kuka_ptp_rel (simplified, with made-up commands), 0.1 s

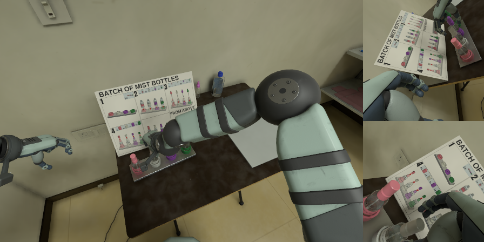R joints 119 -4 55 104 33 21 -21, 465 116 127, 8 6 -99, 79 60 10, 49, tips 12 8 104, 20 70 106, 6 70 106, -8 34 55. L joints 154 99 56 121 83 -10 -92, 379 383 211, -1 0 -100, -87 50 1, 49, tips 12 -8 104, 20 -70 105, 5 -70 105, -8 -34 55. Torso joints 665. Base. Head 0 48. Camera 132 3 661, 67 0 -74, 0 -100 0

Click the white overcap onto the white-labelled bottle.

R: PTP_REL {A1 1.39, A2 0.84, A3 0.61, A4 0.95, A5 0.46, A6 -0.86, A7 0.39}
L: PTP_REL {A1 0.02, A2 0.03, A3 0.04, A4 0.07, A5 0.04, A6 0.00, A7 0.04}
